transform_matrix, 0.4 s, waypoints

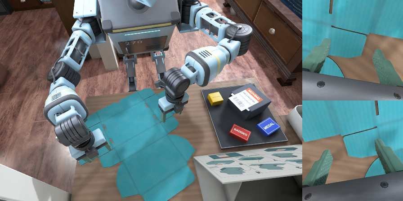R 692 -233 56, -3 7 -100, -39 92 7, 72. L 566 71 49, 3 -6 -100, -39 92 -7, 72. Base. Camera 965 -24 708, -60 2 -80, 13 99 -7
right matrix: -0.921 -0.388 -0.027 0.692 -0.389 0.919 0.068 -0.233 -0.001 0.073 -0.997 0.056; gripper: 0.072
left matrix: -0.921 -0.388 0.025 0.566 -0.388 0.919 -0.061 0.071 0.000 -0.066 -0.998 0.049; gripper: 0.072
base: 0.000 0.000 0.000

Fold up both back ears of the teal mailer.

right matrix: -0.918 -0.396 -0.027 0.695 -0.397 0.915 0.068 -0.220 -0.002 0.073 -0.997 0.033
left matrix: -0.916 -0.401 0.027 0.571 -0.402 0.914 -0.060 0.067 0.000 -0.066 -0.998 0.020
